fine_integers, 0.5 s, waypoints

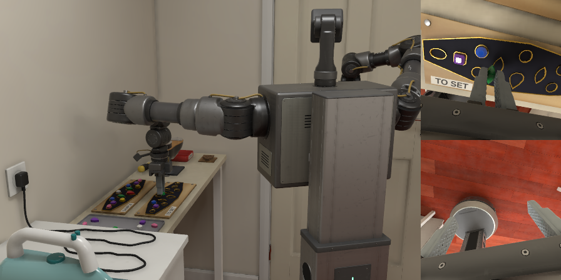R 514 -320 223, 0 0 -100, 0 -100 0, 110. L 474 451 59, -1 0 -100, 91 -42 -1, 13. Base. Camera -1220 582 679, 95 -18 -24, -19 -98 -2
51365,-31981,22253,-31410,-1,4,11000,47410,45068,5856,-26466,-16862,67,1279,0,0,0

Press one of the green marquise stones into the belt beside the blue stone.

51299,-31974,22292,-31415,-2,5,11000,48498,44768,4946,-26477,-16883,43,0,6,0,1
